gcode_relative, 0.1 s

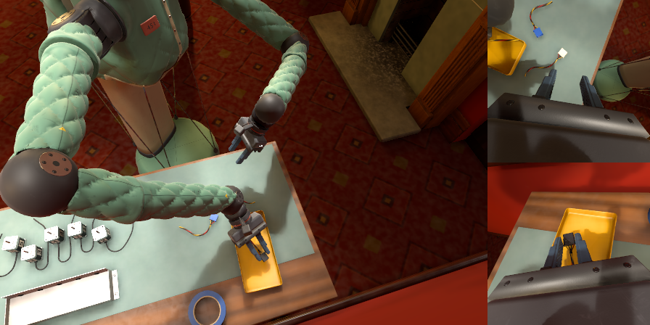R 800 -452 47, 73 -31 -60, -39 -92 0, 24. L 580 -225 145, -30 -47 -83, -82 57 -3, 46. Camera 843 -661 1031, -22 42 -88, 88 48 1

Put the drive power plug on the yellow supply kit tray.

T1 G91 G1 X2.7 Y-0.8 Z-7.4 A0.1 B0.0 C-0.3 S0.4
T2 G91 G1 X0.1 Y0.1 Z0.0
